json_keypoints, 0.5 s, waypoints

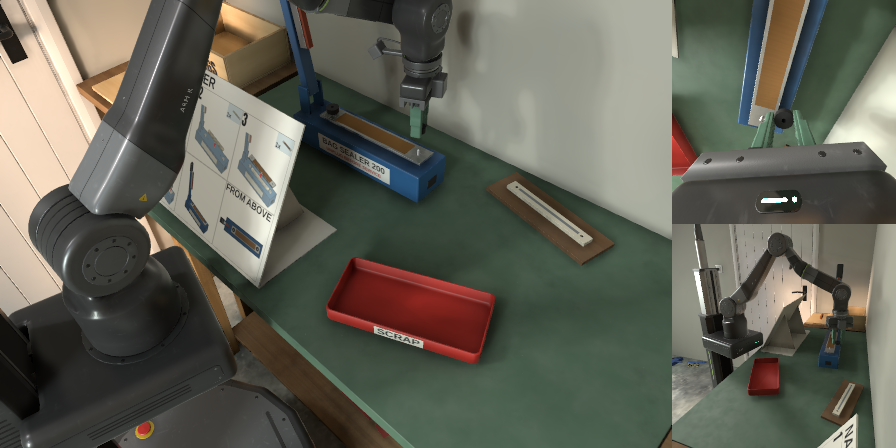R 665 101 120, 0 0 -100, 78 62 0, 26. Base. Camera 144 -604 736, 29 64 -71, 87 -48 -7
{"arm": {"points": [665.0, 100.8, 240.5, 646.5, 86.2, 120.6, 682.7, 115.0, 120.4]}, "base": [0.0, 0.0, 0.000]}

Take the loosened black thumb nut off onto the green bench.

{"arm": {"points": [713.1, 169.9, 177.3, 695.3, 160.0, 57.3, 730.3, 180.2, 57.3]}, "base": [0.0, 0.1, 0.000]}
